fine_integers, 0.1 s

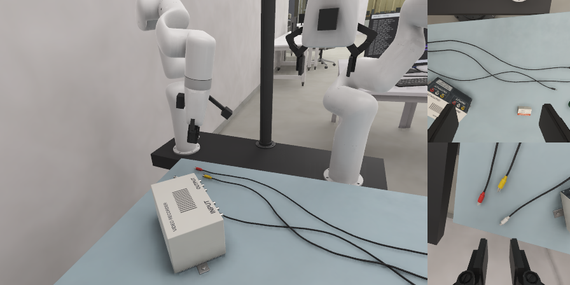R 321 -101 969, 3 -20 -98, 92 39 -5, 26. L 305 249 1165, 0 0 -100, 0 100 0, 89. Camera 910 303 1283, -78 -44 -44, -46 88 -7
32132,-10104,96879,16485,25059,-2246,2583,30454,24947,116472,-9,31391,-45,8899

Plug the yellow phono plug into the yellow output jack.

31748,-8992,93775,18436,23464,-2368,2583,29474,26661,116472,0,31415,2,8900
